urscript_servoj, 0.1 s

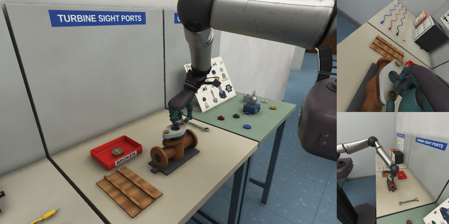R joints -16 82 -56 84 -81 -87 32, 543 -51 132, 1 -1 -100, 19 98 -1, 14, tips 17 26 107, 17 67 108, 7 44 74, -10 40 66, -22 39 59. Torso joints 925. Base. Camera 121 543 505, 58 -71 -40, -78 -63 -1
servoj([-0.2795, 1.4235, -0.9691, 1.4741, -1.4181, -1.5184, 0.5519])
rq_move(217)
set_thumb([0.017, 0.026, 0.107])
set_index([0.017, 0.067, 0.108])
set_middle([0.007, 0.044, 0.074])
set_ring([-0.010, 0.040, 0.066])
set_little([-0.022, 0.039, 0.059])
set_torso([0.925])
set_base([0.000, 0.000, 0.0000])

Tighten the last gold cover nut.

servoj([-0.2596, 1.5056, -1.0246, 1.2133, -1.6786, -1.7138, 0.2424])
set_little([-0.021, 0.039, 0.059])
set_base([0.000, 0.000, 0.0001])
